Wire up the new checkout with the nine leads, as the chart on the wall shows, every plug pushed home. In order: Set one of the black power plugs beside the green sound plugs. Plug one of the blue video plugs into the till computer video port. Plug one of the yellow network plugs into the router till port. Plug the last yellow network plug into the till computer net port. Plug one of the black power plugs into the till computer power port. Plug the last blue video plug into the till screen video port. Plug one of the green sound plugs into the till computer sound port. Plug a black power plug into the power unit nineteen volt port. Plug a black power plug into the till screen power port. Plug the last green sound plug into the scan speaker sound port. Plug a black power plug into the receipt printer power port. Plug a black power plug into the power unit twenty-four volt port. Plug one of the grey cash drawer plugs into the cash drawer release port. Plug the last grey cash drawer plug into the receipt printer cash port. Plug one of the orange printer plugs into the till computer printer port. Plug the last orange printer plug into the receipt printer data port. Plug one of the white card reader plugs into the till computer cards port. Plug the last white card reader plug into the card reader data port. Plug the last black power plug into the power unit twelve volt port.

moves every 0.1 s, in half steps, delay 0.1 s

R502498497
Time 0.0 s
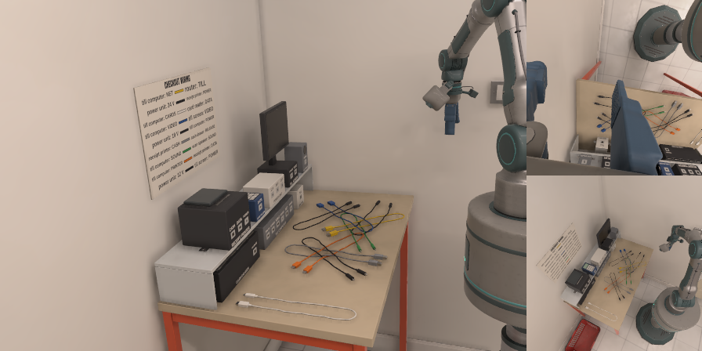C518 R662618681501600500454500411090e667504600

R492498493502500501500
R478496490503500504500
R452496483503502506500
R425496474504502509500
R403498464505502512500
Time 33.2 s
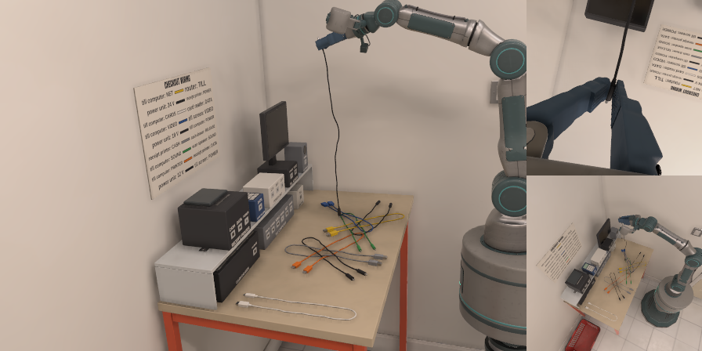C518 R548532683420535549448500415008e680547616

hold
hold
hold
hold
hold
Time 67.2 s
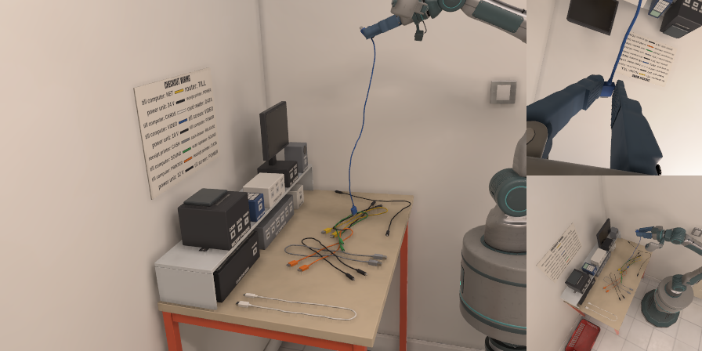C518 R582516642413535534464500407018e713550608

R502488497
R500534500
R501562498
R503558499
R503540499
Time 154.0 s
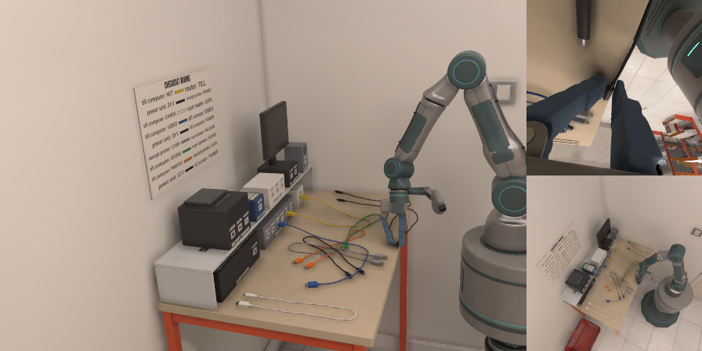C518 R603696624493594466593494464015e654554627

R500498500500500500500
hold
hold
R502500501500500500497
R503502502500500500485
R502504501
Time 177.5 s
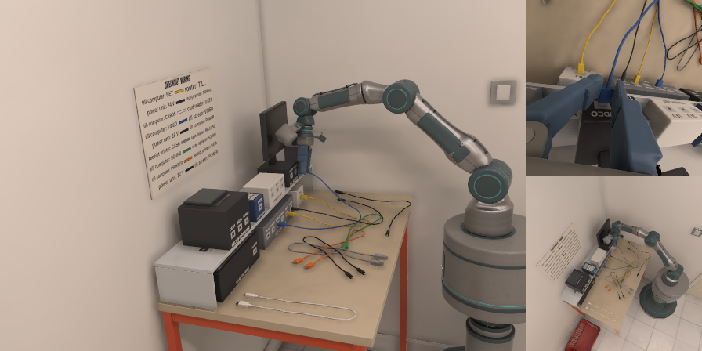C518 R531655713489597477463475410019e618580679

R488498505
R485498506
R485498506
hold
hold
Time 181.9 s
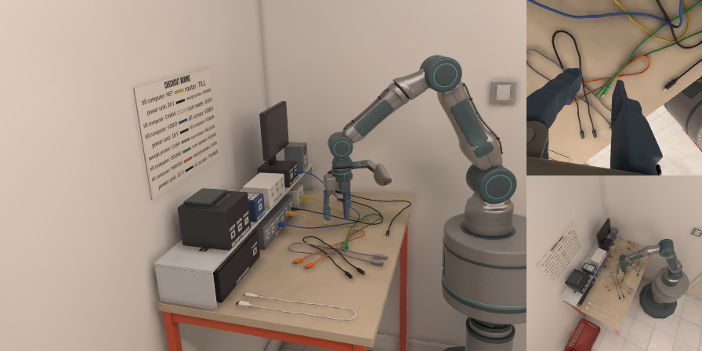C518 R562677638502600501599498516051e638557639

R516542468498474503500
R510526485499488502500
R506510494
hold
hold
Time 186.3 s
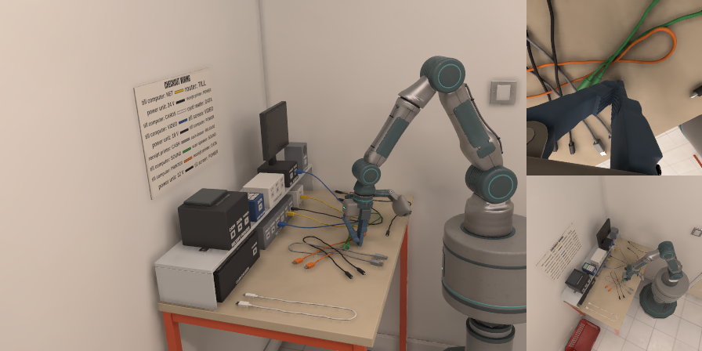C518 R569694631488599503598512517000e638557635

hold
hold
R502488501
R502478501500502500500
R502468501497508501500
R499468502496518500500
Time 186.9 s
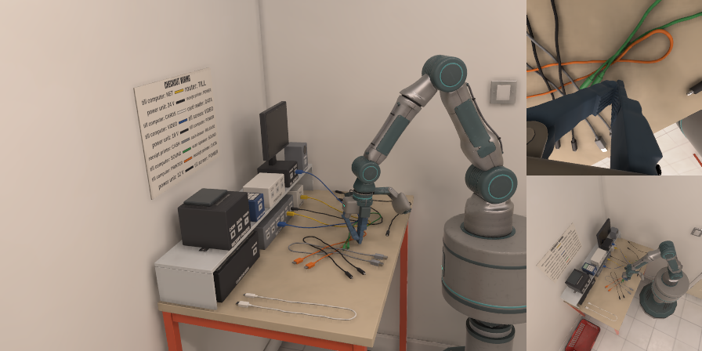C518 R569689631487599503598512513000e641556636

R495476502491536500500
R490488501488550500500
R487496502486560501500
R487498502485566503500
R487496502485568506500
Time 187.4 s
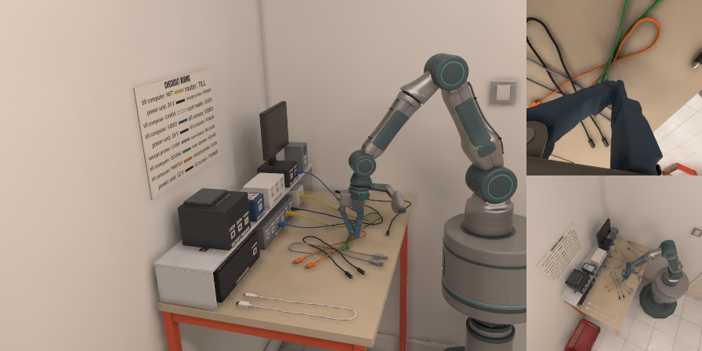C518 R566688632487599498592512462000e641556637

R486496504486568508500
R486496504485568510500
R486496504486566513500
R485494503490566515500
R484494505491566516500
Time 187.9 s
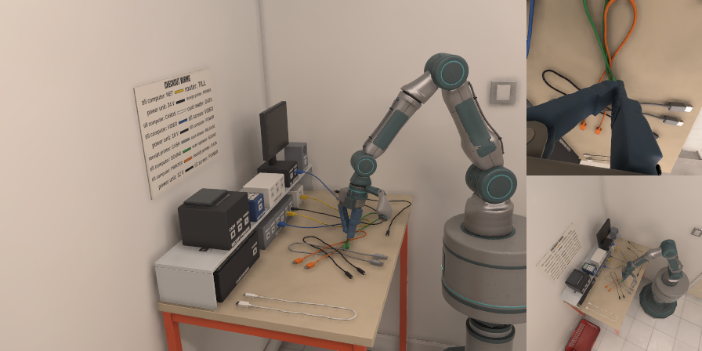C518 R562687632476597498557512419000e642555638

R485496506494566515500
R487496507494564515500
R486496504496560516500
R488496505498558515500
R490496506499550513500
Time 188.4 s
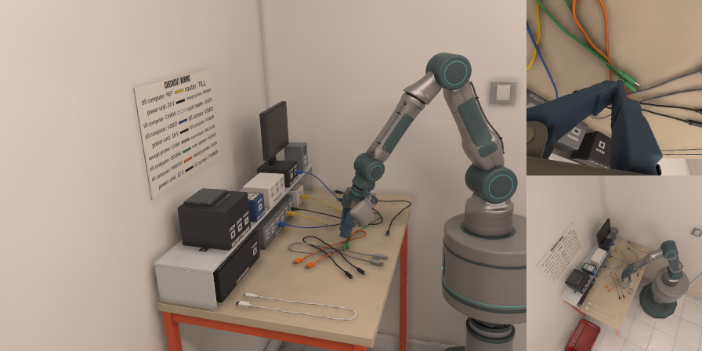C518 R557687634465593512498512401000e642555635

R493496505500538512500
R498498503501524507500
R501502503
R502508501
R502512501
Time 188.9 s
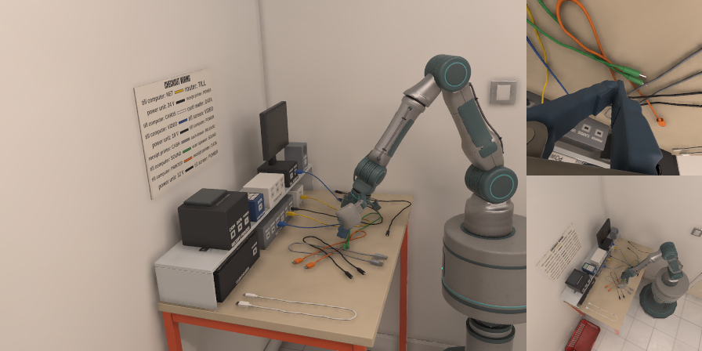C518 R556688634464591518483512402000e641556633

R503514499
R502514501
R503510502
R503506502
hold
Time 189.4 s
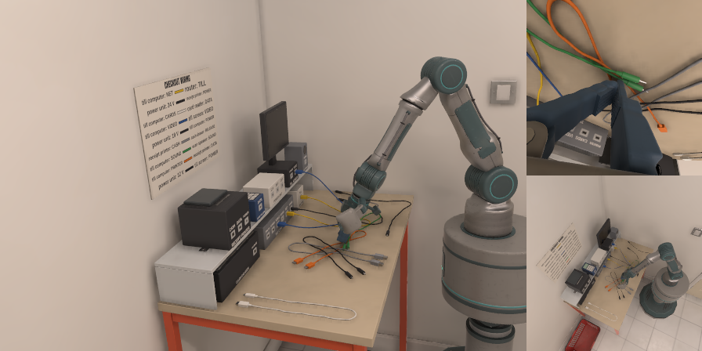C518 R556691634464591518483512402000e638558632

R503500499500502500500
hold
hold
R502496501
hold
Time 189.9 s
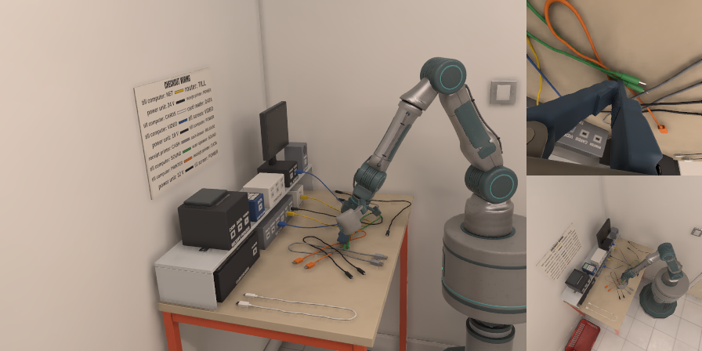C518 R556692634464591518482512402000e638558632

hold
hold
R504500500
R510502499498500499500
R515502497499498497500
R520502497500496496500
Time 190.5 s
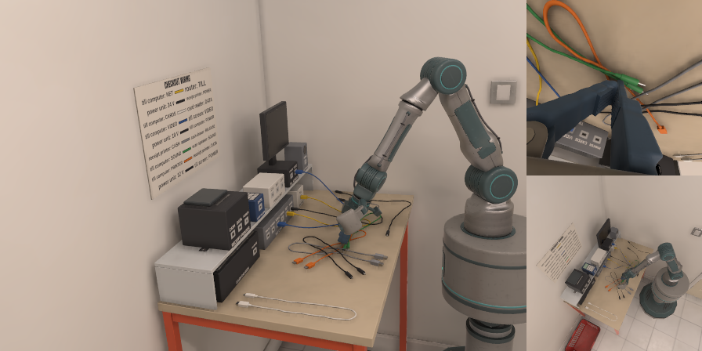C518 R558692634465592517483512402000e638558632

R524502497499494493500
R528502495498492492500
R532500495497488489500
R536500497497486489500
R534500501497486489500
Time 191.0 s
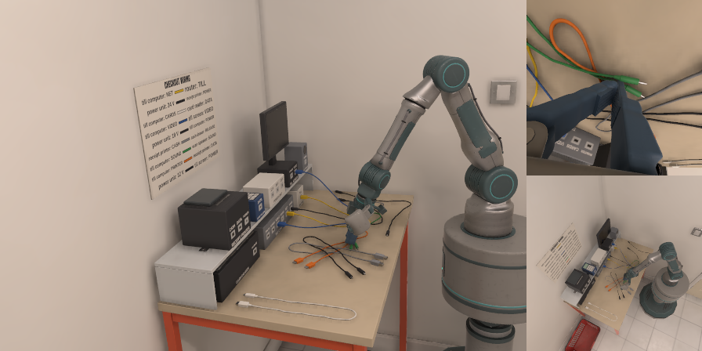C518 R565693633471595513493512401000e641556633

R532500500497486489500
R525500500498490492500
R516498500498494495500
R509498500
R504498500
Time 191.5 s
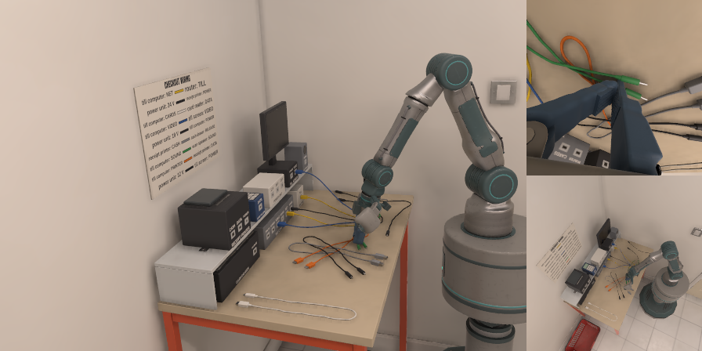C518 R570693632476597509501510401000e643555634

hold
hold
hold
R503496502504502505500
R503496502508508511500
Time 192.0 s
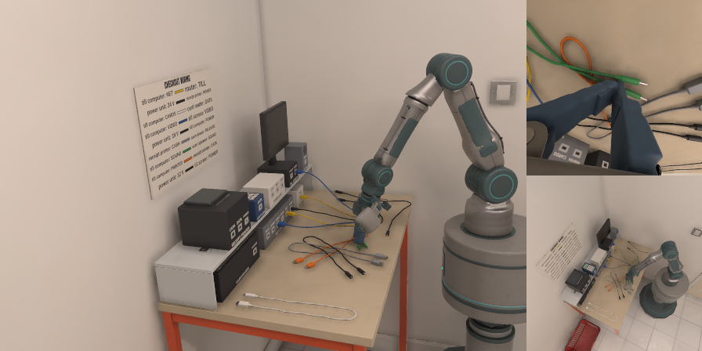C518 R570693633474596512500512401000e643555634

R504494500509512517500
R506492501512514520500
R506492501510512519500
R506494501507508513500
R511496501
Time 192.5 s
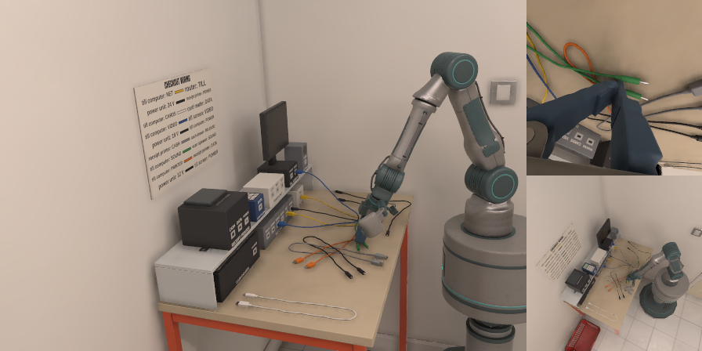C518 R571692633463590521489519402000e646554631

R519498499
R530500500498496495500
R534500501495494488500
R529500502493494487500
R520502502494494490500
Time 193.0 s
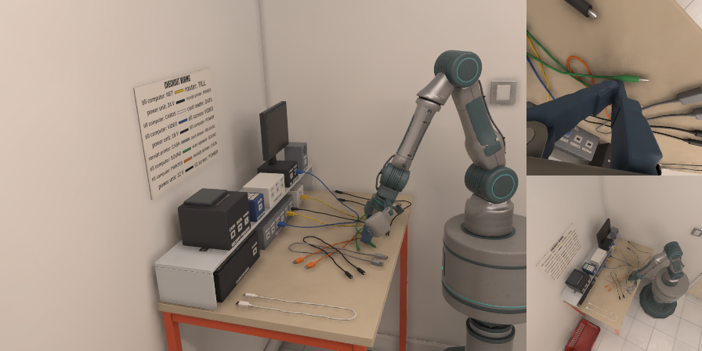C518 R577692633468593518493517402000e649553632

R511500501497496494500
hold
hold
hold
R502492501
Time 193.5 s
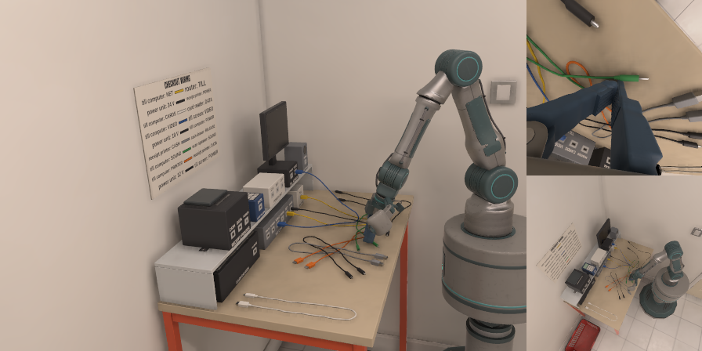C518 R578693633470594517495516401000e649553633

R502480501
R499458502
R497440501
R497448501
R500470500
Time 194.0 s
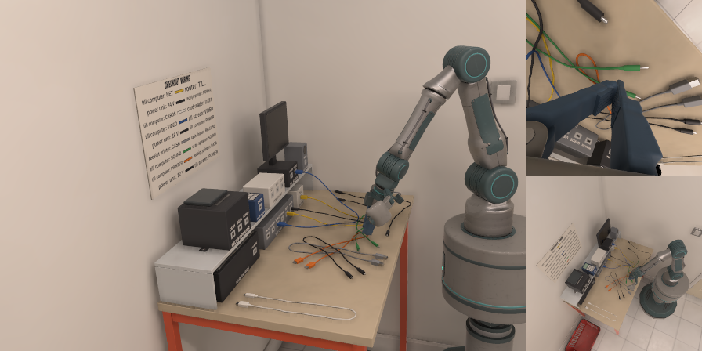C518 R577683633470594516495516401000e658550635

hold
R502496501
hold
hold
B499496500
B495487500
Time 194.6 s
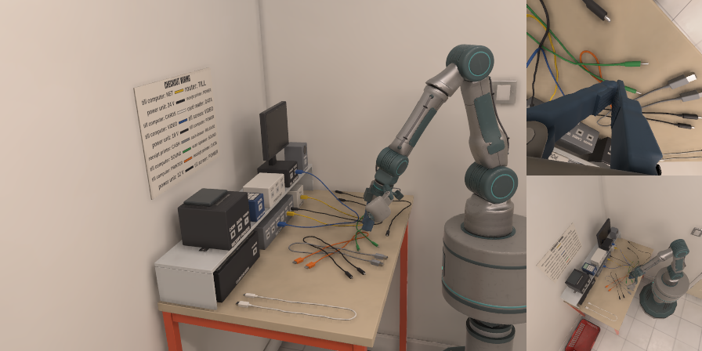C518 R577682633470594517495516401000e659550635

B492478500
B492477500
B495487500
hold
hold
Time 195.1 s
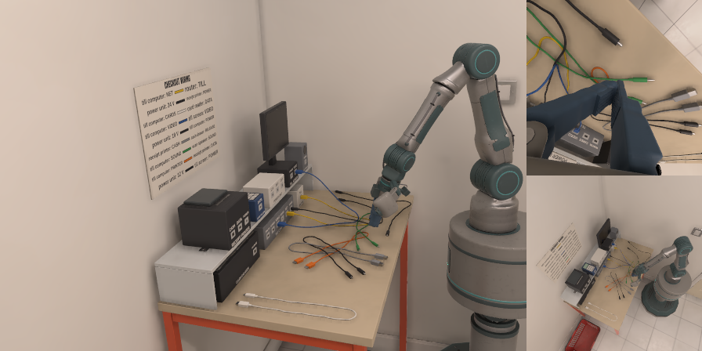C518 R584682639470594516495516401000e665550641

hold
R503496502
hold
hold
hold
R503498499500492500540
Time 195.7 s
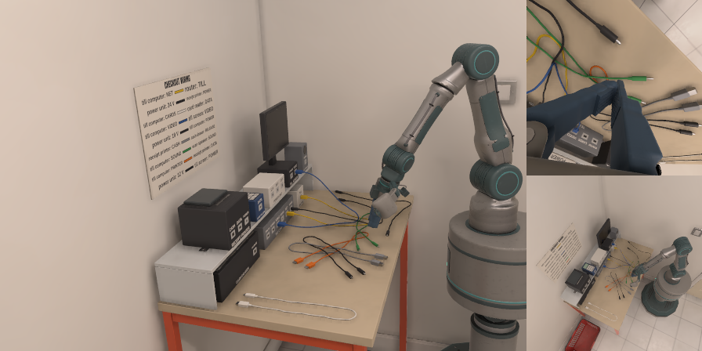C518 R583682639470594517495516401000e665550641

R503496499498484499540
R503496499497470496540
R501496498498460495531
R502496497498454495500
R503494495499452493500
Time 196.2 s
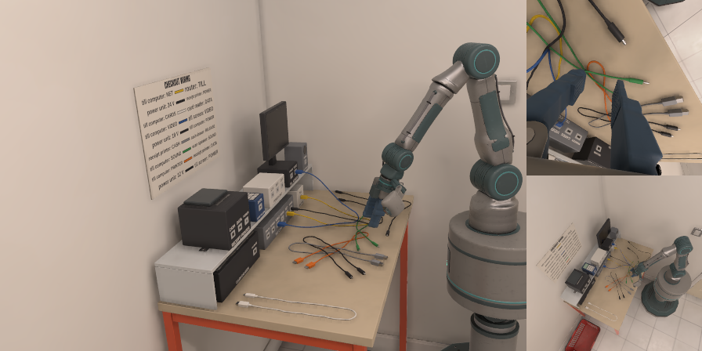C518 R583681638470595506527514405045e666550643

R505494496499448493500
R502496497499446493500
R504496497500444491500
R504496497501442489500
R505496496503440490500
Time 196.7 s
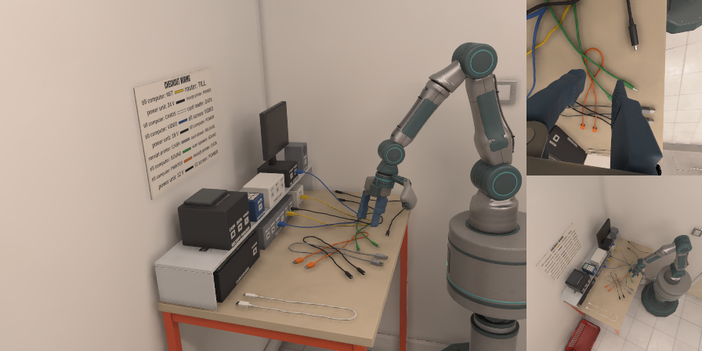C518 R584681637477597494567511426045e665550645

R505496496504438493500
R505494496504436493500
R505494498505436491500
R504496500507436492500
R504496497507436495500
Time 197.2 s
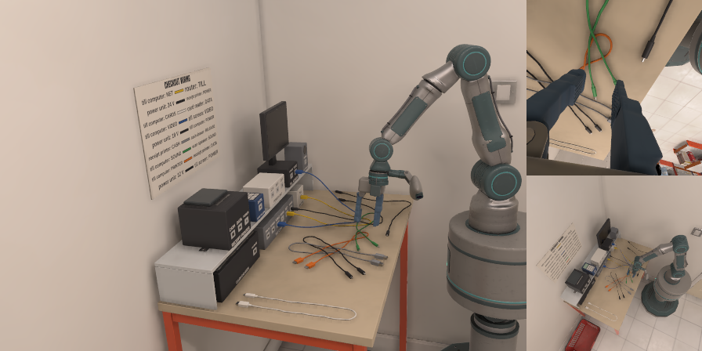C518 R584680636490599488597507475045e660551645

R504494497509436496500
R503494499509436496500
R504496500509438496500
R504496500510438499500
R504494500509436500500
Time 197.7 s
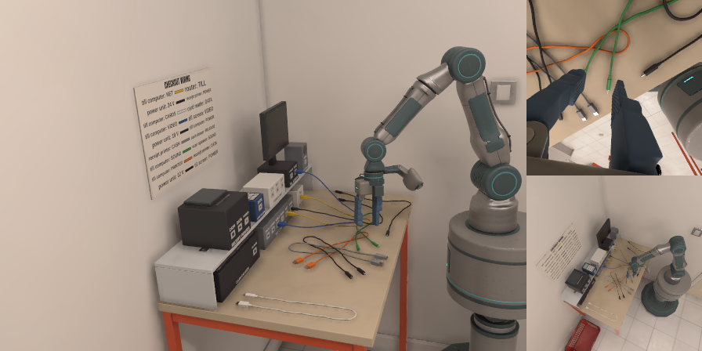C518 R585679636500600494592503539045e657552644

R503496499509438500500
R502504501509444500500
R502514501508454502500
R502518501503468502500
R502518501502482501500
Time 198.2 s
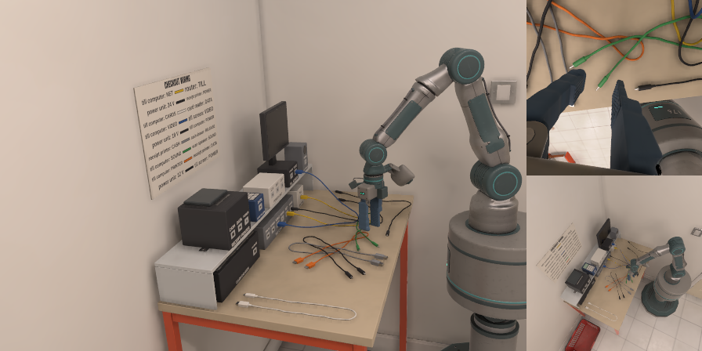C518 R585682636500600500569500572045e654553642

R502512501502492501500
hold
hold
hold
R496506503500500500460
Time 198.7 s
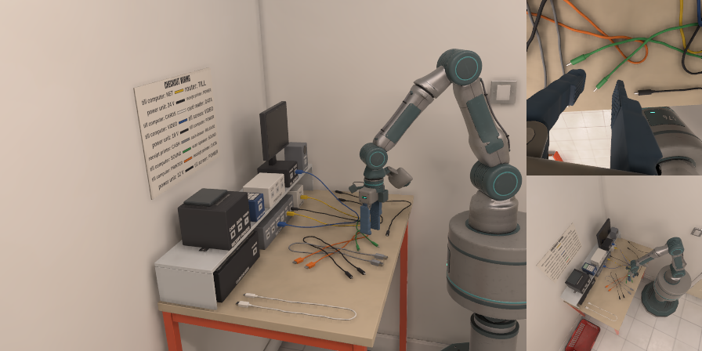C518 R585684636500600501567499575045e653554642

R488516505500500500460
R478532506500498500460
R476538507499498502474
R483536506
R494526503
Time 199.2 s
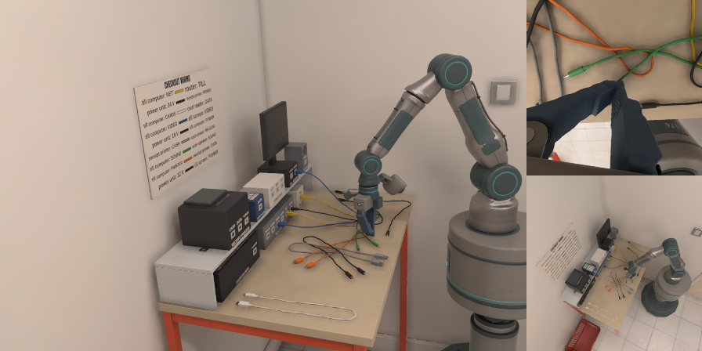C518 R579692637500600500566500575000e644557642

R502516501
R503510499
hold
hold
hold
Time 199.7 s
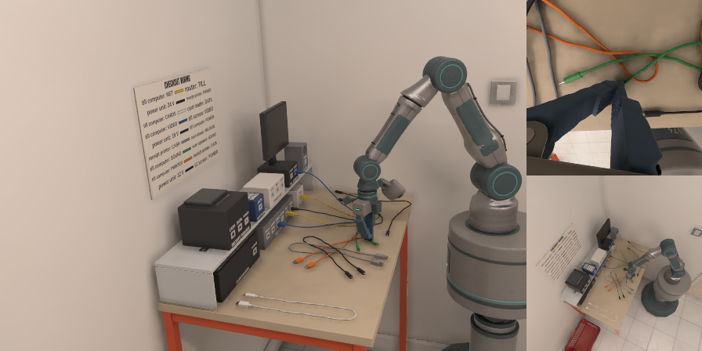C518 R579694637500600500566500575000e642558642

hold
R504500500
R508500498500498500500
R517500489500494500500
R529500482500492500500
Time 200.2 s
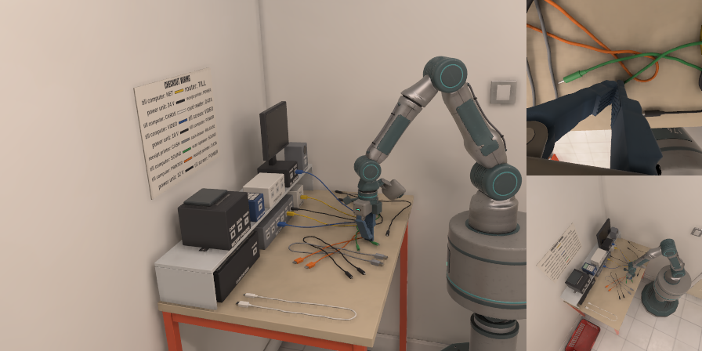C518 R580694636500600500564500576000e643558641

R541500475500492500500
R550500473500496500500
R552500476500510500500
R545500484500526500500
R535500490498544499500
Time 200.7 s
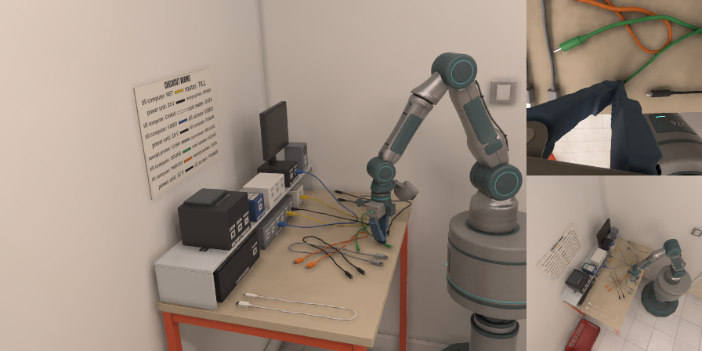C518 R591694630499600501568500573000e650555639

R529502493498558499500
R524500495498566499500
R520500493499568497500
R512500491501566498500
R505500487500560500500
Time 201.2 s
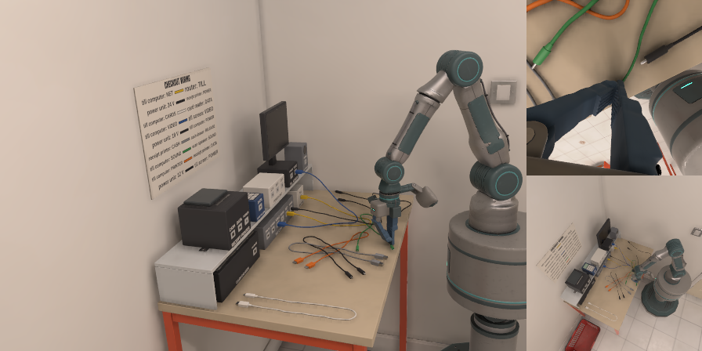C518 R596694628500600501597500525000e652554639

R499500481500548500500
R497500477498536499500
R495500484498522499500
R499500493499510502500
hold
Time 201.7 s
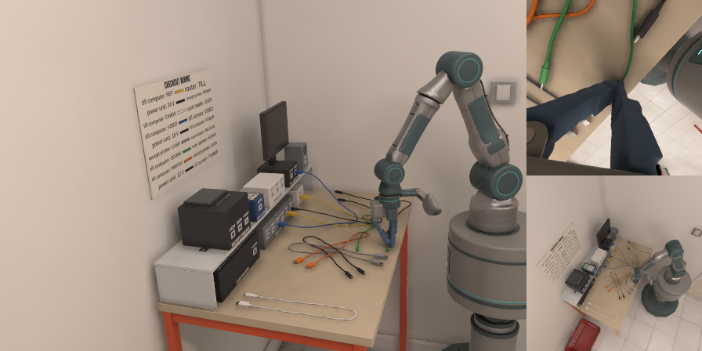C518 R595694624500600500600500497000e651555637

hold
hold
hold
R503496499
R503490499500500500540
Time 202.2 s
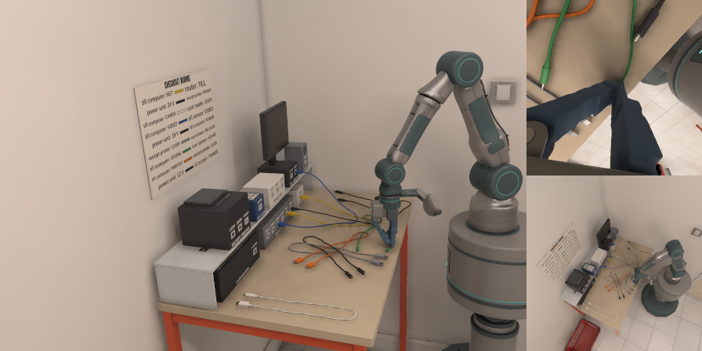C518 R595694624500600500600500497000e652554637

R504482497500502500500
R506478497499504497500
R511482488499510497500
R514488478500516496500
R520492472500518496500
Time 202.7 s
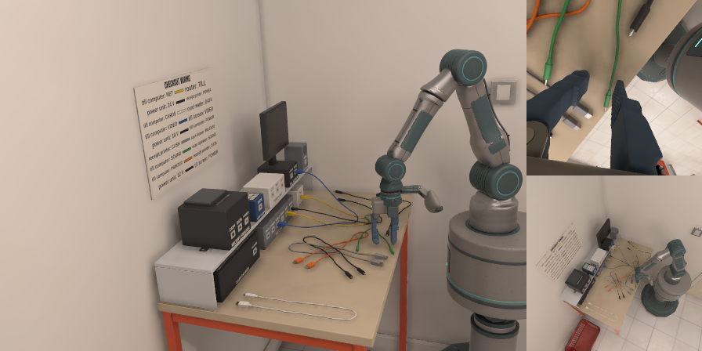C518 R597690620502600500599498488040e655553637

R520494472498520495500
R517496477498516495500
R510496487499510497500
R506498494498504499500
hold
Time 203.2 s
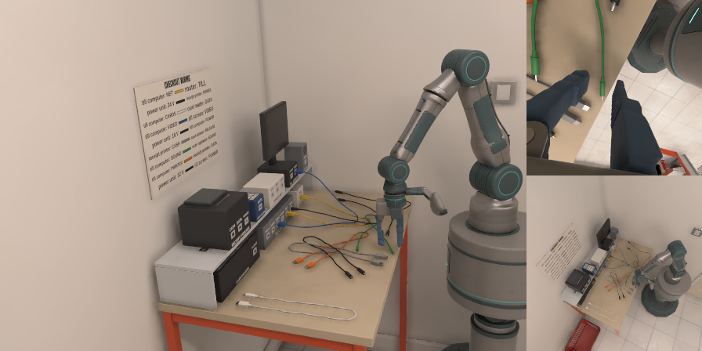C518 R600690616505600499597495478040e655553635

hold
hold
R502504492500512500494
R503512486500522500500
R503520483500522500500
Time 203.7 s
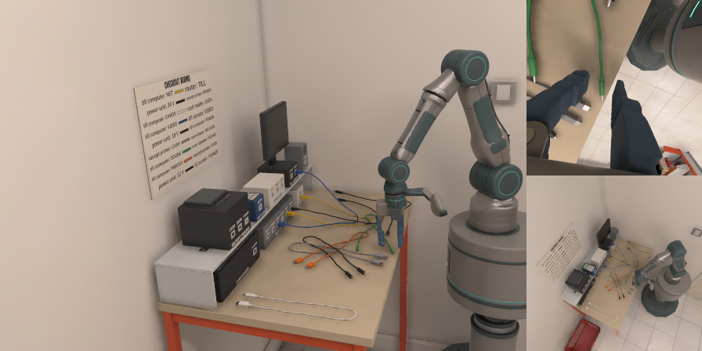C518 R600692614505600499595495469034e654554634

R501524489500514500500
R502518497500508500500
R500510500
R499504502
R496502503
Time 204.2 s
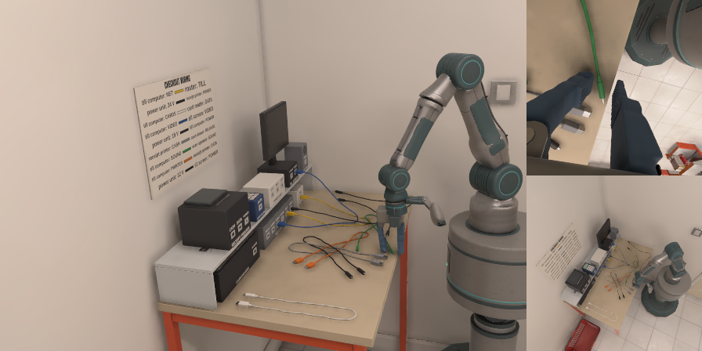C518 R599696613505600499593495464033e650556633

R496502503
hold
hold
R502504501500500500494
R502504501500500500487
R502506501
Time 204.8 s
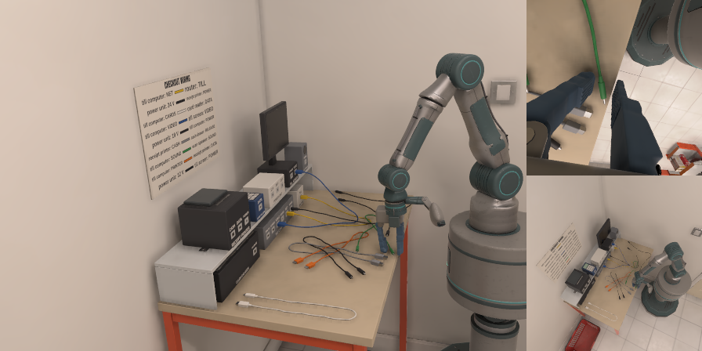C518 R599696613505600499593495463032e650556633

R502506501498500499478
R504504500
R503502502
hold
hold
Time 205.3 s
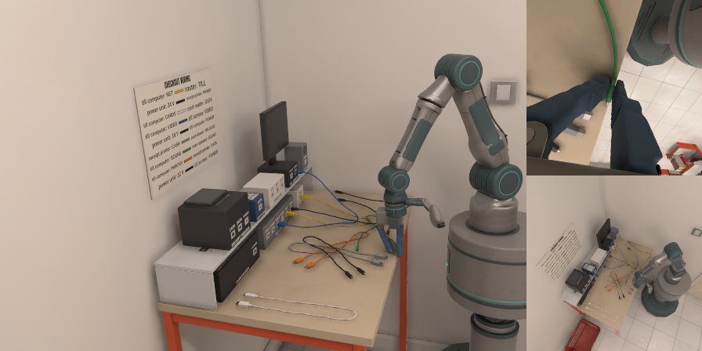C518 R599697614505600498593495464010e649556633

R502498501500500500495
R502498501500500500495
hold
R503498499
hold
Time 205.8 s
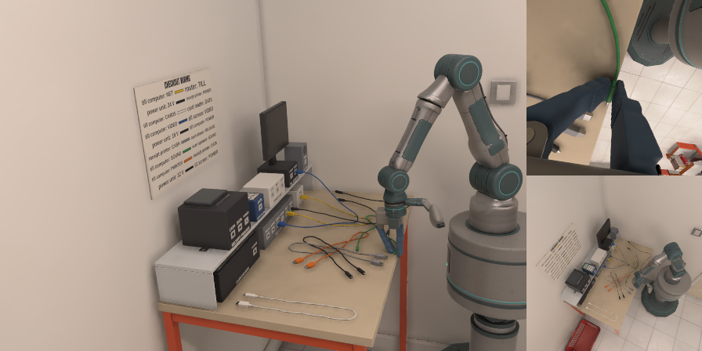C518 R599697614505600498593495464008e649556632

hold
hold
hold
hold
R502498501500500500510
R502498501500500500505
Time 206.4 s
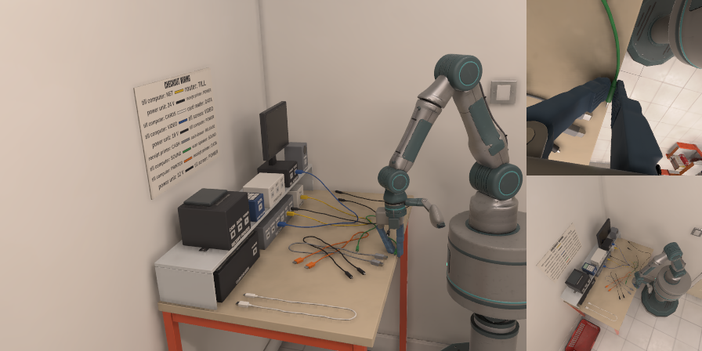C518 R599697614505600498593495464008e649556632

hold
hold
R502498501494500503500
R502492501482500508500
R503490502472502510500
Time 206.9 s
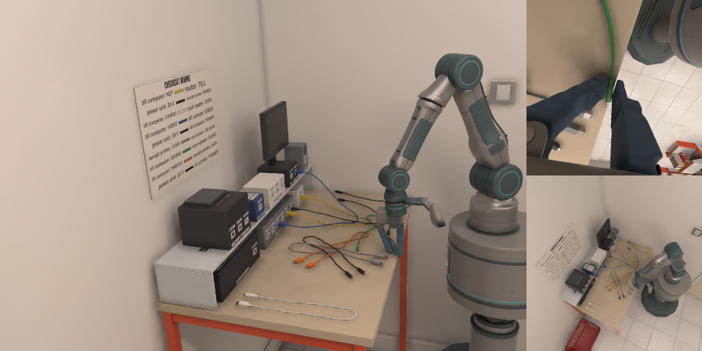C518 R599697613503600493593495464013e651555634

R503490502469502510500
R503492502470502513500
R503492502470502513500
R503494502476502510500
R501496503487500507500
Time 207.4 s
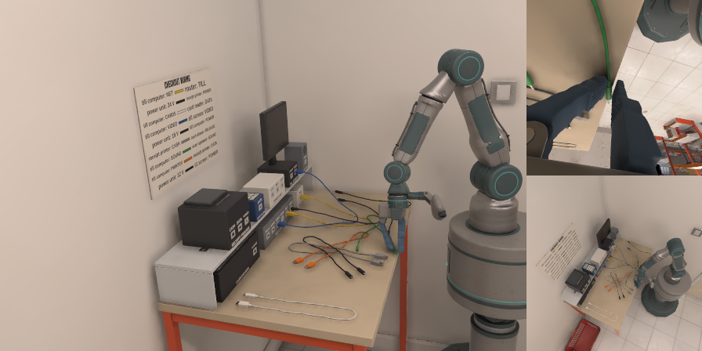C518 R599695614493594466593494464013e654553641

hold
hold
hold
hold
R503498502
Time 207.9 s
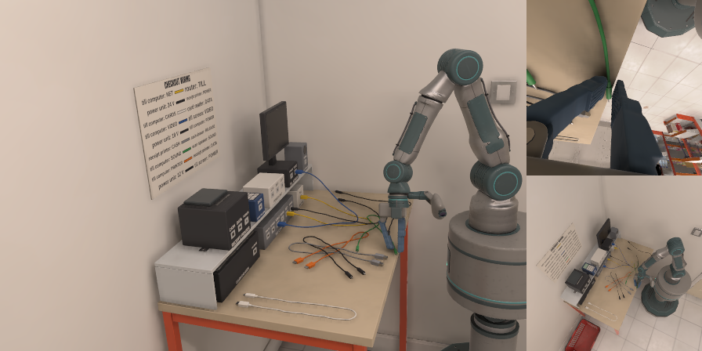C518 R599695614492594466593495464013e654553642

R504498505500500500496
R504500505
R503504504
R502504501
hold
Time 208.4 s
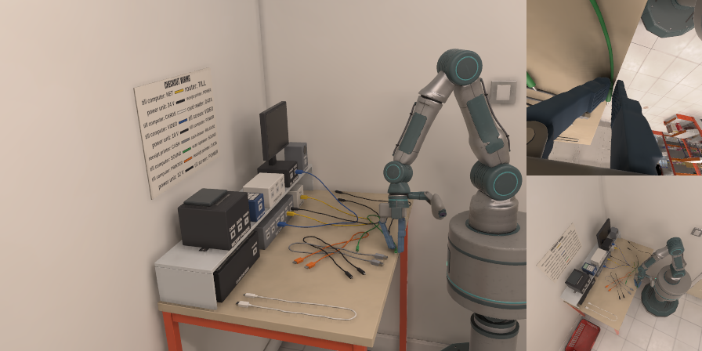C518 R600696615492594466593495464009e653554642

R503500499500500500492
hold
hold
hold
hold
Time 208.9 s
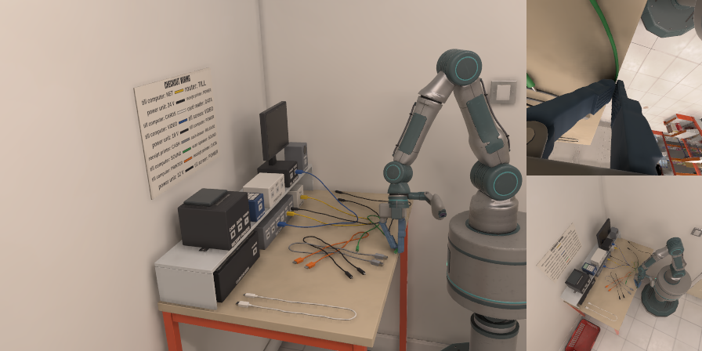C518 R600696615492594466593495464000e653554642

R502500501
hold
hold
hold
R502492501
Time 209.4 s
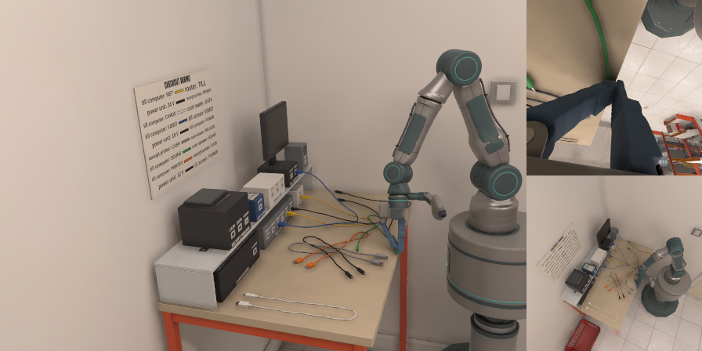C518 R600696615492594466593495464000e653554642

R502484501
R502476501
R503472499500500500540
R503474499505496498500
R502476501512490495500
